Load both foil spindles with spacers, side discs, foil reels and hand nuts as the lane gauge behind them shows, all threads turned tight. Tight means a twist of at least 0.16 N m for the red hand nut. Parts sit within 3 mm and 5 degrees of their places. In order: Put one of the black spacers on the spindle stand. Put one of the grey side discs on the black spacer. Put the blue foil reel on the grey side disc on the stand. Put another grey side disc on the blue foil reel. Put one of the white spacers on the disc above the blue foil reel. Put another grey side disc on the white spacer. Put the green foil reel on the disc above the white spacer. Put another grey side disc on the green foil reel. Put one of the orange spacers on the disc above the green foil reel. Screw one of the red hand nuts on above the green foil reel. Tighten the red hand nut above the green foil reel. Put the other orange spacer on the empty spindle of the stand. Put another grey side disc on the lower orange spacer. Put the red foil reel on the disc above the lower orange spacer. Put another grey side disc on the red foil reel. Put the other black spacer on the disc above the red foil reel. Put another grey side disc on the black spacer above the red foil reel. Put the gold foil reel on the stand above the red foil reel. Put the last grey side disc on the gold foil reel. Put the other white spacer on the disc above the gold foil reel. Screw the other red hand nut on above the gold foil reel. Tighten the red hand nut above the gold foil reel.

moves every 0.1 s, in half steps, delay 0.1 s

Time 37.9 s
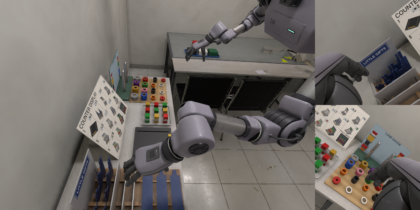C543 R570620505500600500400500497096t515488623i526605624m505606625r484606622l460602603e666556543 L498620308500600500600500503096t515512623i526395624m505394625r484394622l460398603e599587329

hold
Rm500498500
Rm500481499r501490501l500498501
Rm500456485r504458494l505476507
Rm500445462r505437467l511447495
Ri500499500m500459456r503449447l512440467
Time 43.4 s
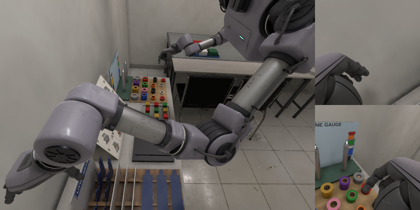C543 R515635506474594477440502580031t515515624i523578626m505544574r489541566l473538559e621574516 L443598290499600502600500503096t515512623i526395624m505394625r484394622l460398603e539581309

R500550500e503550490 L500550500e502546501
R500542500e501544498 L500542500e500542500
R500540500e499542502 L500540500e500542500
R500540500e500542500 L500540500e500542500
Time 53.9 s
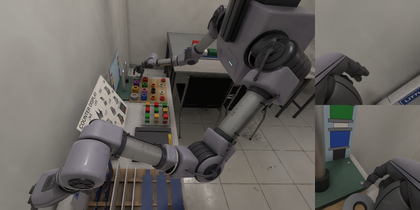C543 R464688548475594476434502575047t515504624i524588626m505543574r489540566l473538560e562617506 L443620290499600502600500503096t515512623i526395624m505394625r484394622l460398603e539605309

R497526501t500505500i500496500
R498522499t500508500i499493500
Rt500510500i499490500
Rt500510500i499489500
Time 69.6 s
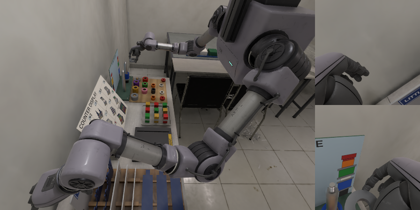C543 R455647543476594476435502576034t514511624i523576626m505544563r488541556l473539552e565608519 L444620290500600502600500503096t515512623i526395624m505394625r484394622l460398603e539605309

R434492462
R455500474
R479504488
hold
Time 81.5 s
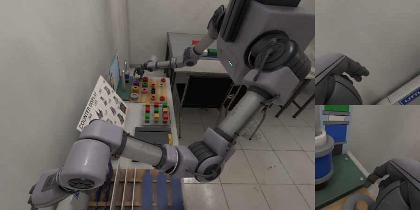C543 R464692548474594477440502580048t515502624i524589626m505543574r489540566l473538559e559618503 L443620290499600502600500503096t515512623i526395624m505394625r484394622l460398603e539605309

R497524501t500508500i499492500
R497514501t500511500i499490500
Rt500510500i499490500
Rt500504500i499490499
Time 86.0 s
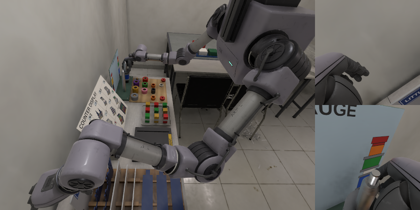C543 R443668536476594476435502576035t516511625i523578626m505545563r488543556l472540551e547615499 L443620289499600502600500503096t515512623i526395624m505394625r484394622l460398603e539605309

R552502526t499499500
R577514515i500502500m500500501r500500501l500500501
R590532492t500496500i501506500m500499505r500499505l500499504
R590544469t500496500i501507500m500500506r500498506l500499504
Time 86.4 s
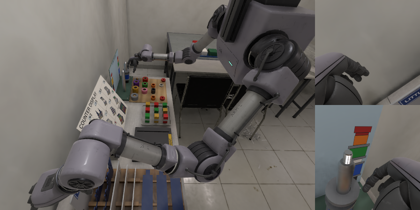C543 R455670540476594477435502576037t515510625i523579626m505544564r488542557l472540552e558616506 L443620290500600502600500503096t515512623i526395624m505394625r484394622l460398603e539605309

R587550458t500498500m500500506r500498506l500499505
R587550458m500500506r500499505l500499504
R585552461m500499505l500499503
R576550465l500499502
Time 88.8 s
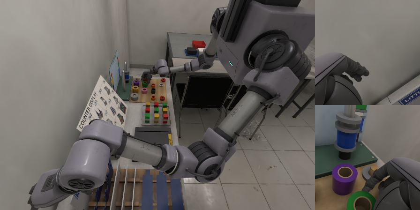C543 R482689528476594476435502576028t514515624i523573626m505543569r489540561l473538556e586621502 L444620290500600502600500503096t515512623i526395624m505394625r484394622l460398603e539605309

R461400507t502512499m500500497r500501497l500501498
R457400510
R455400511m500500497r500501498l500501498
R455402511
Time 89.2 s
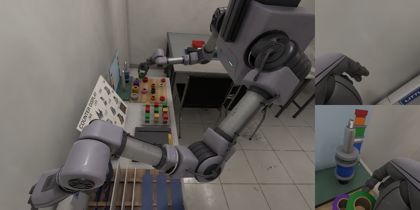C543 R474669530475594476435502576028t514515624i523572626m505543566r488541558l473538553e584616510 L443620290499600502600500503096t515512623i526395624m505394625r484394622l460398603e539605309

R453402510
R450402510m500501499r500501499l500501499
R439412513
R428426516
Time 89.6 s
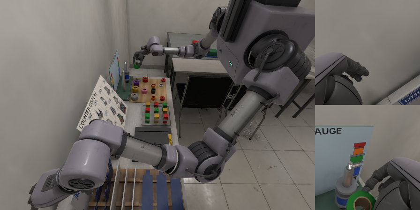C543 R464649532476594476435502576028t514515624i523572626m505544564r488542557l472539552e576610518 L443620290499600502600500503096t515512623i526395624m505394625r484394622l460398603e539605309

R414450517
R411478518
R427496513
R454502508
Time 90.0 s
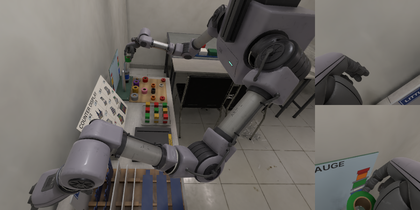C543 R446640536476594475435503576028t514515624i523572626m505544563r488542556l472540551e556610513 L443620290499600502600500503096t515512623i526395624m505394625r484394622l460398603e539605309

R479504504
hold
hold
hold
R500516500
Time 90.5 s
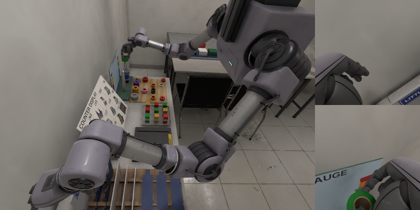C543 R442640536476594476435502576028t514515624i523572626m505544563r488542556l472540551e549610508 L443620290499600502600500503096t515512623i526395624m505394625r484394622l460398603e539605309

R499532502
R500552500
R500560500
R500570500
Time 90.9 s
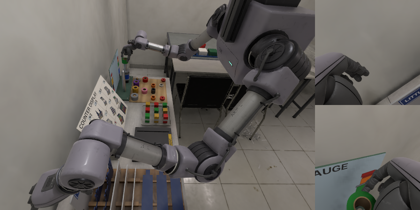C543 R442646536476594476435502576028t514515624i523572626m505544563r488542556l472540551e549611507 L443620290499600502600500503096t515512623i526395624m505394625r484394622l460398603e539605309

R500568500
R500554500
R500532500
R500516500
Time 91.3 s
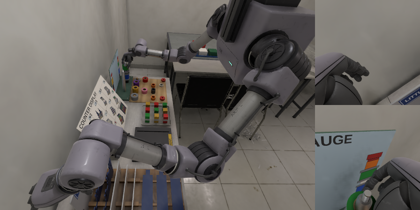C543 R442660536476594476435503576028t514515624i523572626m505544563r488542556l472540551e548614502 L444620290500600502600500503096t515512623i526395624m505394625r484394622l460398603e539605309

hold
hold
R502500501t502509499i499491498m500501499r500501499
R504498505t501503500i500497500m500501500r500501500
R513498514502500497500t500499500i500501500m500499500r500499500
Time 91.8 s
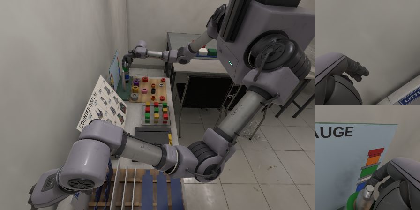C543 R442662536476594476435502576029t514514624i523572626m505544563r488542556l472540551e548614502 L443620290499600502600500503096t515512623i526395624m505394625r484394622l460398603e539605309

R525502524506502494500m500499501r500499501
R542530531512504488500t499499500i500501500
R553562528515504483500t500498500i501503500m500500502r500500502l500499502
R557588522516504481500t500496500i501508500m500499506r500499505l500499504
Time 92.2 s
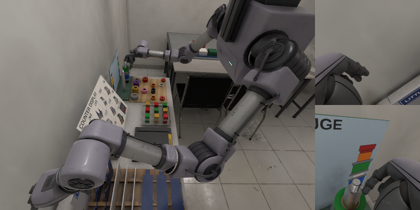C543 R447663541479596480436502577030t515513624i523573626m505544564r488542557l472540551e551614504 L443620290499600502600500503096t515512623i526395624m505394625r484394622l460398603e539605309

R554594518517506482500t500493500i501510500m500499507r500498506l500499505
R553598517517506482500t500491500i501511500m500500506r500499505l500499505
R545590514515504486500t501492500i501508500m500501505r500499504l500499504
R529570510510502490500t501496500r500500503
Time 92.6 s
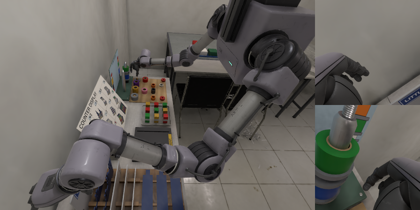C543 R459683546492599492439501579042t514506625i524584626m505543571r489540563l473538557e552617499 L444620290500600502600500503096t515512623i526395624m505394625r484394622l460398603e539605309

R516548505506502494500t501500500m500500502
R504524500t500501500
Rt500501500
hold
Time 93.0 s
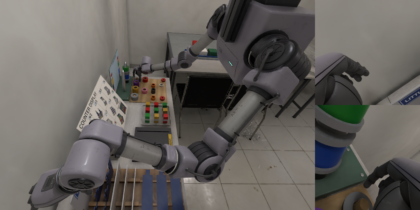C543 R464694547497600497440500580048t515503625i524588626m505544574r489540566l473538559e549618495 L443620290499600502600500503096t515512623i526395624m505394625r484394622l460398603e539605309

hold
hold
hold
R498512503t500503500i500498500
R498524503t500506500i500495500
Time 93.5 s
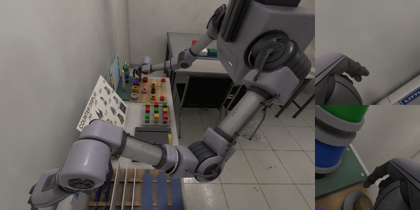C543 R464694547497600497440500580047t515503625i524588626m505543574r489540566l473538559e549618495 L444620290500600502600500503096t515512623i526395624m505394625r484394622l460398603e539605309

R497518501t499509500i499492500
R500506500t500511500i499490500
Rt500510500i499489500
Rt500497500i499489500
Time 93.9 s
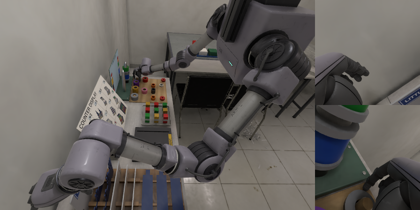C543 R463697548497600498440500580036t515511625i524581626m505543574r489540566l473538559e546617494 L443620290499600502600500503096t515512623i526395624m505394625r484394622l460398603e539605309

Rt501500500i500499500
Rt501505500i500497499m500500497r500500498l500500498
Rt501508500r500500497
Rt500510499i500494499m500500497l500500497
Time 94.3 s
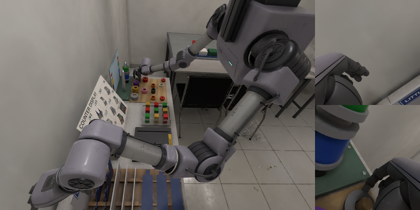C543 R463697548497600498440500580035t515510625i523578626m505544572r489540565l473538558e547617494 L443620290499600502600500503096t515512623i526395624m505394625r484394622l460398603e539605309

Rm500500497r500500497
Rm500500497r500500497l500500498
R500494500m500500497l500500498
R500486500m500500497r500500497l500500498
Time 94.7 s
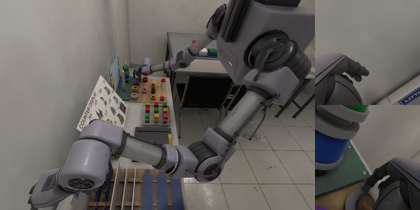C543 R463697548497600497440500580034t515511624i523578626m505544569r489540561l473538555e547617494 L443620290499600502600500503096t515512623i526395624m505394625r484394622l460398603e539605309

R499476502
R500474500t501507500i499493499m500501498r500501498l500501498
R500470500
R500462500
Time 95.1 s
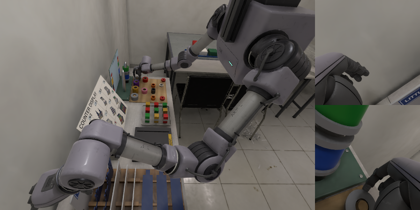C543 R464692548497600497440500580034t514512624i523578626m505544566r488541558l473538553e549618496 L443620290500600502600500503096t515512623i526395624m505394625r484394622l460398603e539605309

R500442500500498500500
R498416499
R497396501
R494390499500498500500
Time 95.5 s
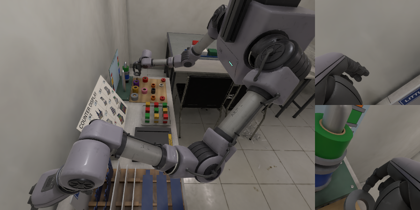C543 R463678548497600498439500580034t514511624i523578626m505545565r488541558l473539552e556618500 L444620290500600502600500503096t515512623i526395624m505394625r484394622l460398603e539605309

R489386496500496500500
R484386491499496497500
R468392484499494497500
R448406474500494500500
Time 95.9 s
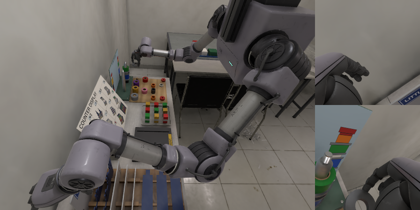C543 R461655546497600498438500578034t514511624i523578626m505545565r488541558l473539552e558614508 L444620290500600502600500503096t515512623i526395624m505394625r484394622l460398603e539605309

R427438462500496500500
R418470454500496500500
R431492460
R455502474
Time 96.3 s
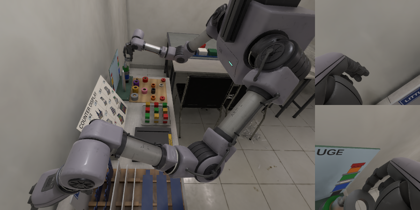C543 R446644538497600498435500576034t514511624i523578626m505545565r488541558l473539552e544612501 L443620290499600502600501503096t515512623i526395624m505394625r484394622l460398603e539605309

R478504490500500500500
hold
hold
hold
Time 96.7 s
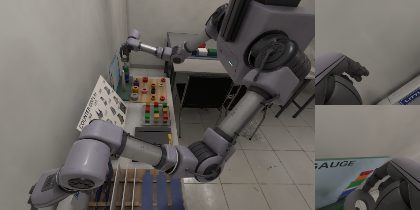C543 R442644536497600498435500576034t514511624i523578626m505545565r488541558l473539552e537611496 L443620290499600502600500503096t515512623i526395624m505394625r484394622l460398603e539605309

hold
hold
R500516500
R501534498
R502552497497500501500
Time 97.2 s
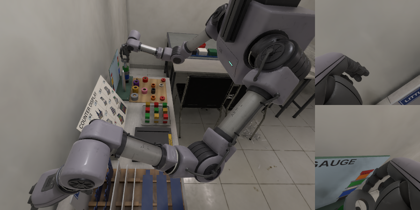C543 R442646536497600498435500576034t514511624i523578626m505545565r488541558l473539552e537611496 L443620290499600502600500503096t515512623i526395624m505394625r484394622l460398603e539605309

R501556498495500504500
R501546503494500506500
R501532503497500505500
R502516501498500503500
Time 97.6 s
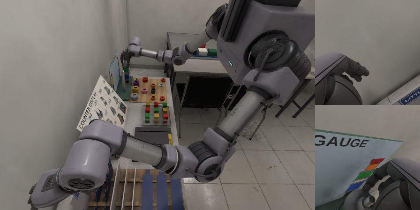C543 R442657536495600494435501576035t514511624i523578625m505545565r488541558l473539552e539613495 L444620290500600502600500503096t515512623i526395624m505394625r484394622l460398603e539605309

hold
R499500502
Rt502508499m500500499r500501499l500501500
R500500500
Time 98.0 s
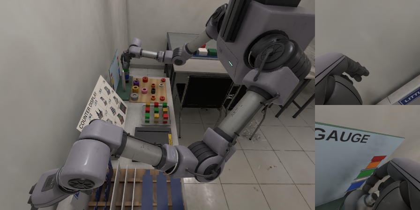C543 R442658536494600494435500576035t514511625i523577625m505545565r488541558l473539552e539613495 L443620290499600502600500503096t515512623i526395624m505394625r484394622l460398603e539605309

Rt502506500i500495500
Rt500502500i500498500r500500501
Rt499499500i500500499m500500501r500499501l500499500
Ri500501500
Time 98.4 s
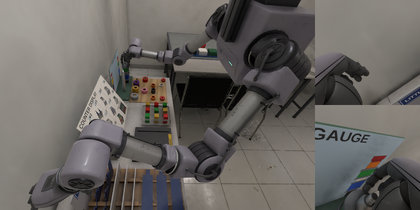C543 R442658536494600494435500576035t515511624i523578626m505545564r488542557l472539552e539613495 L443620290499600502600500503096t515512623i526395624m505394625r484394622l460398603e539605309

R502500501t500499500
Rt500499500i500501500
R502498504t500497500i500502500
R509494512t500495500i501506500m500499503r500499502l500500502
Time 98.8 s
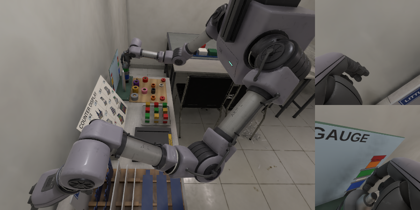C543 R442658536494600494435500576038t514509624i523580625m505545565r488541558l473538552e540613495 L444620290499600502600500503096t515512623i526395624m505394625r484394622l460398603e539605309

R523494520t500497500m500499505r500499505l500499504
R549504526t500499500m500500506r500499506l500499505
R575516523m500500505r500500505l500499504
R588534505t501501500m500500504r500500503l500500503
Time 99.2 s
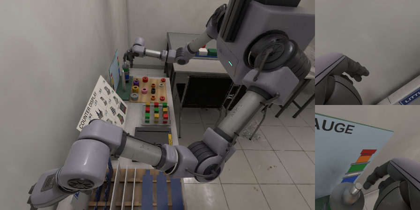C543 R450658540494600494435500576043t514506624i524585626m505544571r489540563l473537557e545614499 L443620290499600502600500503096t515512623i526395624m505394625r484394622l460398603e539605309

R588546484497500501500r500500502
R589552475
R590554473
R589554475
